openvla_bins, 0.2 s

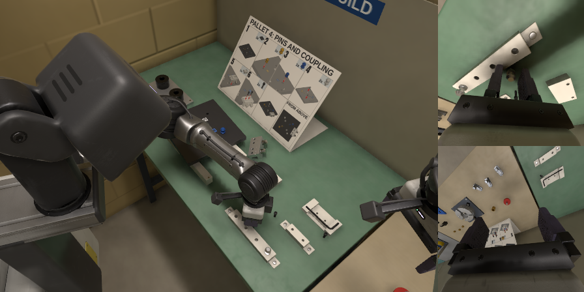R 317 148 531, 0 64 77, -26 -74 62, 94. L 93 198 903, 0 65 76, 18 -75 64, 31. Base. Camera 847, 0 -64 -77

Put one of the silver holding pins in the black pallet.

128 128 128 128 128 128 255 128 128 128 128 128 128 1 128 128 128
